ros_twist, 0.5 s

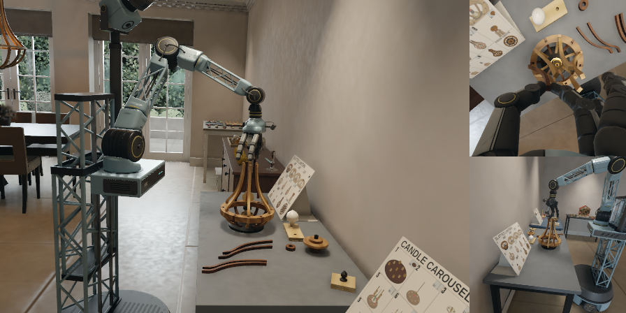R 603 249 343, 5 -3 -100, -42 -91 1, 3, tips 0 -14 176, 30 106 170, 0 12 178, -30 105 171. Base. Camera 655 -1475 674, -8 98 -20, 99 10 5

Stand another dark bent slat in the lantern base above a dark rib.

twist: {linear: {x: -0.012, y: -0.017, z: -0.017}, angular: {x: -0.06, y: -0.07, z: 0.01}}
gripper: {position: 0.000}
thumb: {thumb_x: 0.000, thumb_y: 0.000, thumb_z: 0.000}
index: {index_x: 0.000, index_y: -0.016, index_z: 0.008}
middle: {middle_x: 0.000, middle_y: 0.000, middle_z: 0.000}
ring: {ring_x: 0.000, ring_y: -0.014, ring_z: 0.006}
cmd_vel: {linear: {x: 0.000, y: 0.000}, angular: {z: 0.000}}
